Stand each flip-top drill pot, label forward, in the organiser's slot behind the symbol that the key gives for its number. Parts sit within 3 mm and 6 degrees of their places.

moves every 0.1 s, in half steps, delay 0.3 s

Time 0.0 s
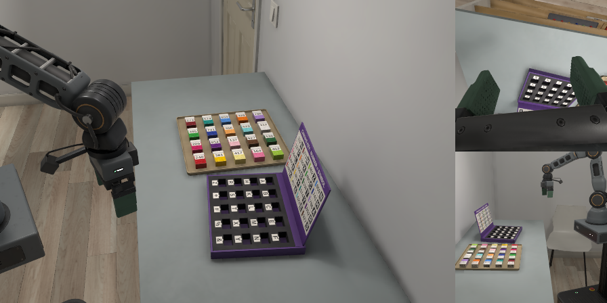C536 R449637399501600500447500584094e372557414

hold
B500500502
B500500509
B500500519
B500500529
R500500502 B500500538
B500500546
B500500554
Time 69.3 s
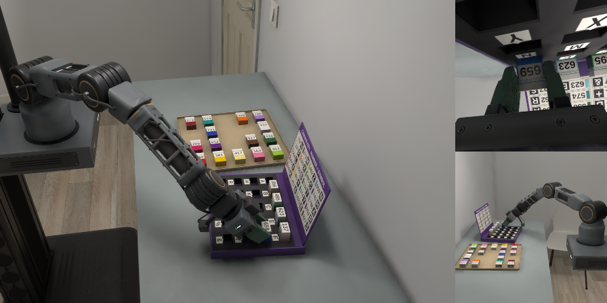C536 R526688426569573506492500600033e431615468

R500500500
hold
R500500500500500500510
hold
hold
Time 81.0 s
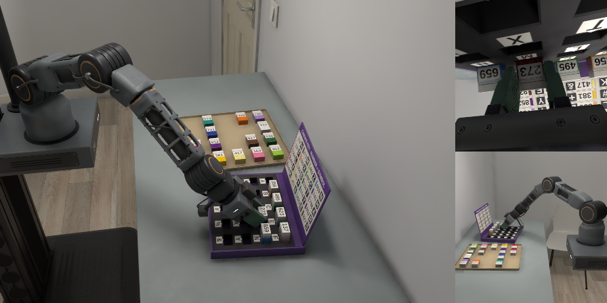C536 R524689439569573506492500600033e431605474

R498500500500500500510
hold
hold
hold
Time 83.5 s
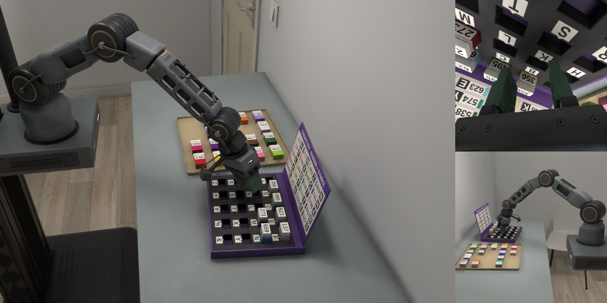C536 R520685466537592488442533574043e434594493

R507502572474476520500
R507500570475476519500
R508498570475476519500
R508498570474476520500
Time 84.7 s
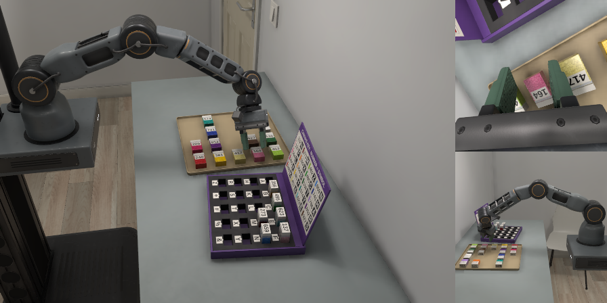C536 R525685510515584448404524512043e443606525

R504510520475478517500
R502514510479480515500
R500514502486486511500
R500510500493492506500
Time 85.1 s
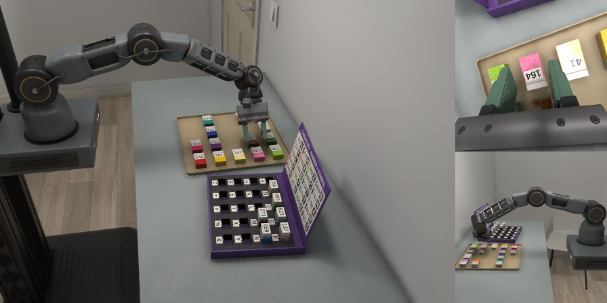C536 R526685519514575435401510491043e444614532

R502504502496498503500
R500502500
R500502500500500500500
hold
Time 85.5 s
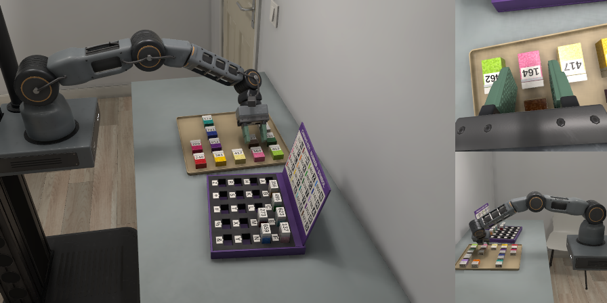C536 R526688521515569429402500480043e445620535

hold
R502514500
R505530497
R505536497500498500500
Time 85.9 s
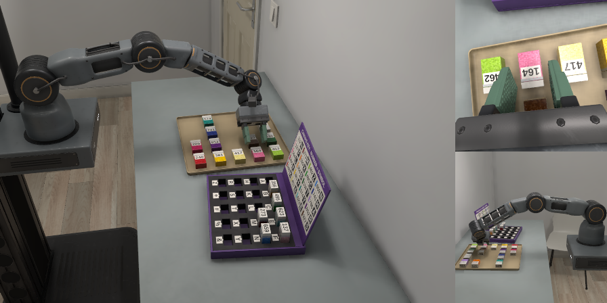C536 R526688521515568428402500480043e445620535

R504532497500498500486
R500518500
R500510500
hold
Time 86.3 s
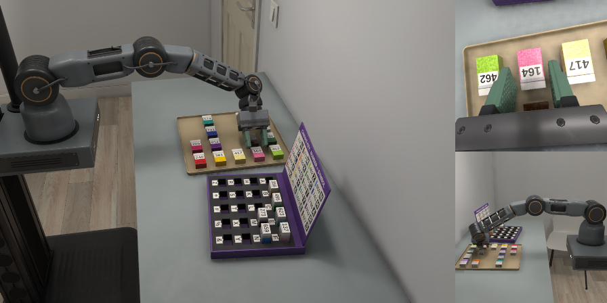C536 R527693520515568428402500479043e445625535

hold
hold
hold
hold
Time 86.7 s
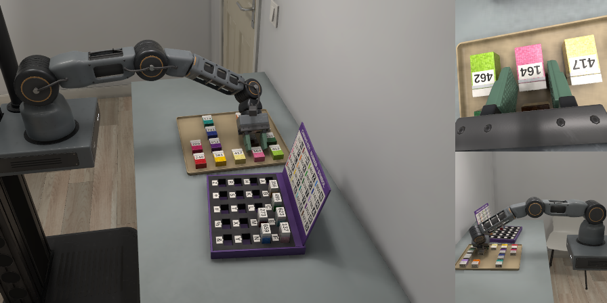C536 R527696520515568428402500479037e446627535

hold
R500494500502500500500
R500488500504502497500
R500474500507508494500
R500464498512514489500
R498466492519518486500
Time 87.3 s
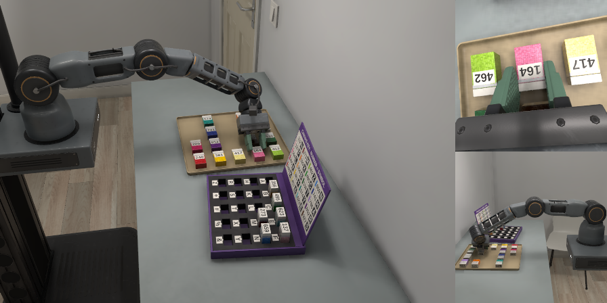C536 R527695520515569429402500479033e446626535

R497474484523522483500
R495482477525524481500
R493486469526524480500
R491486459526524480500
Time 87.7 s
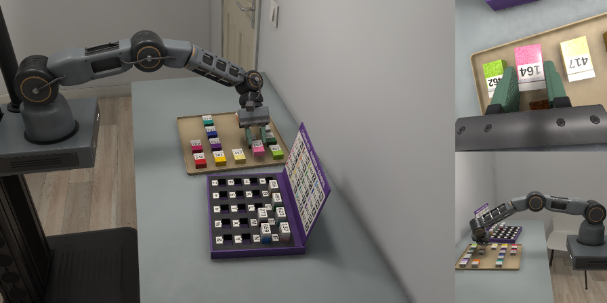C536 R527689519514575435401510490033e445619533

R492486451527524482500
R493484446527524482500
R492484442526526480500
R490484441526526480500
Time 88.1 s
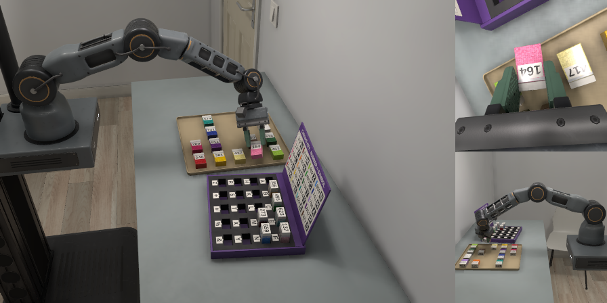C536 R526685512515584448404524511033e443608527

R490486441525524481500
R492486442525524481500
R492488442526524480500
R492490440526524480500
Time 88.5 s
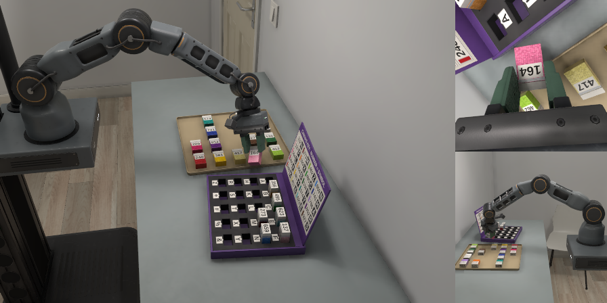C536 R524682500519590462412533533033e440599517

R492492440525524483500
R492492442525524483500
R492494442526524480500
R492494440526524480500
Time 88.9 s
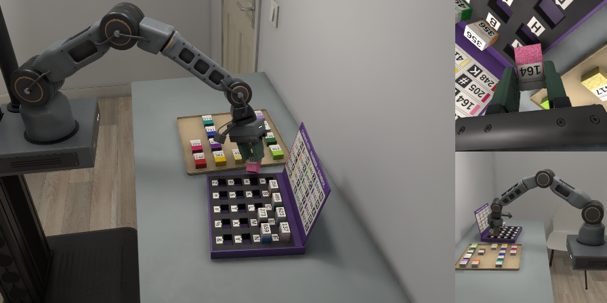C536 R522680487527593475425537555033e436592508

R492498440525524481500
R494498440525524481500
R494500440526524480500
R494500442526524480500
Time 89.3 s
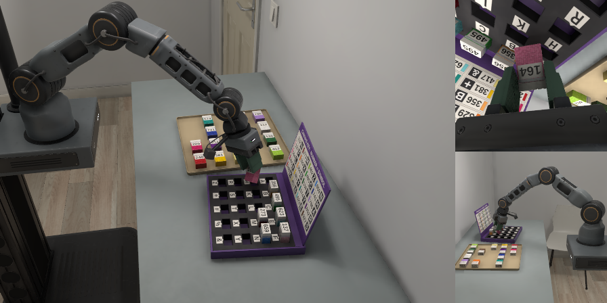C536 R521679475536592487441534573033e433589499

R492502444525524481500
R494502450525526481500
R497502456526526480500
R501506467526524480500
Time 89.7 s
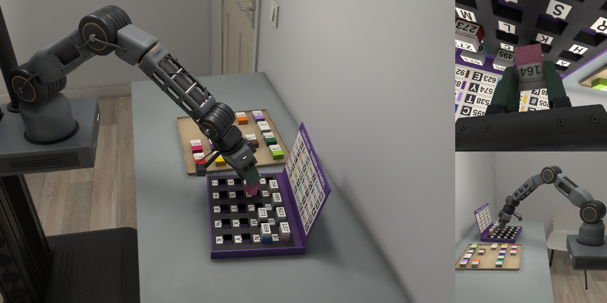C536 R519679463548588497459525588033e430589491

R505508476526524480500
R511512485523522481500
R514514491521520483500
R511512496514514489500
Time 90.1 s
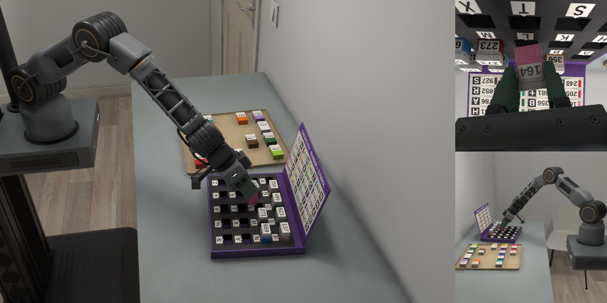C536 R519680454560580503479512597033e428590484

R508508500507508494500
R504502501504502497500
hold
hold
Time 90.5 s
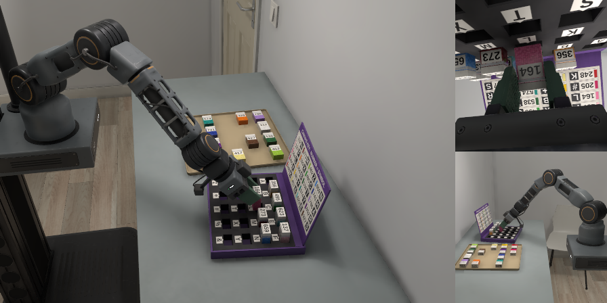C536 R521683452568573505491501600033e429594481

hold
hold
hold
hold
R502500502
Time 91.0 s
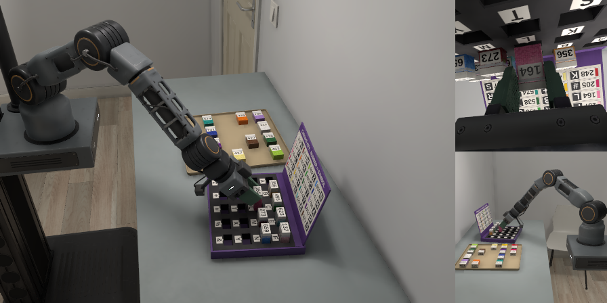C536 R522683452568573506492500600033e429594481

R507502503
R509504502
R508506500
R504506499
R502508500
R500510500
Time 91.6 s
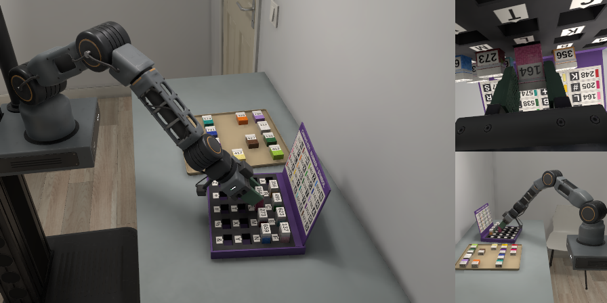C536 R523683453568573506492500600033e430595481

R500512500
R500512500
R500512500
R500510500
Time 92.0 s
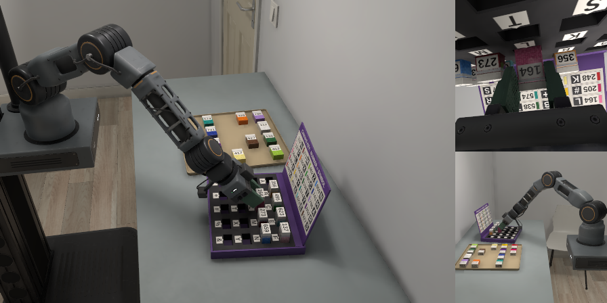C536 R523685453568573506492500600033e431597481

R500510500
R500512500
R500512500
R500508500
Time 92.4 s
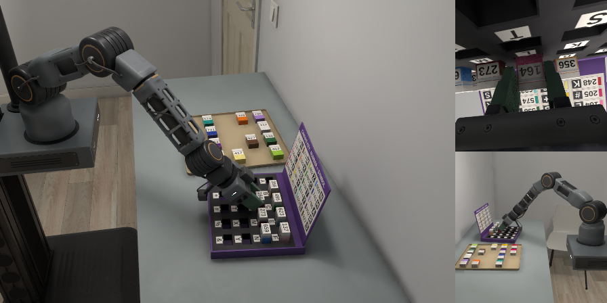C536 R524688453568573506492500600033e431598481

hold
hold
R500500500500500500510
hold
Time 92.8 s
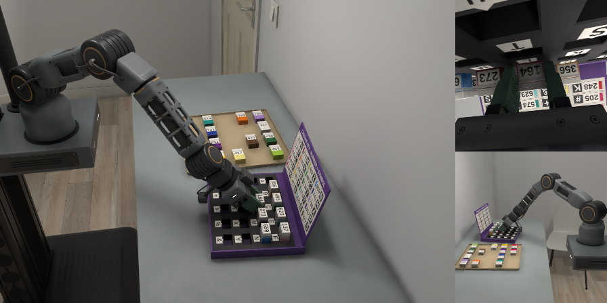C536 R524690453568573506492500600033e432599480

hold
hold
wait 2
R498500500
R494496499
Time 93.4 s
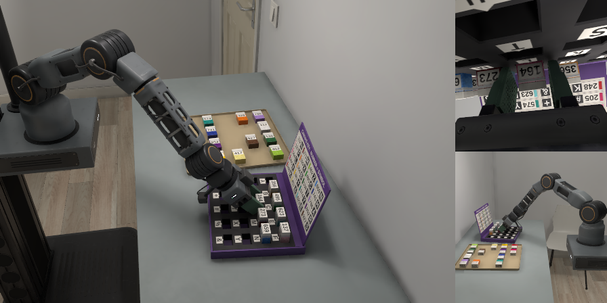C536 R524690453568573506492500600043e432600480

R487488499498500500500
R477480499495496503500
R471476500489490508500
R473480506482484514500
R479488517477478519500
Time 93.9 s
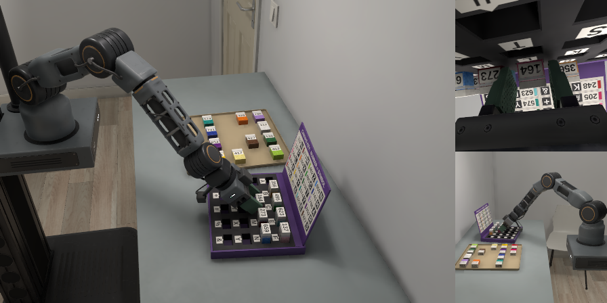C536 R522689453568573505492501600043e431598480

R484496532474476520500
R484502548474476520500
R481502567474476520500
R478502582474476522500
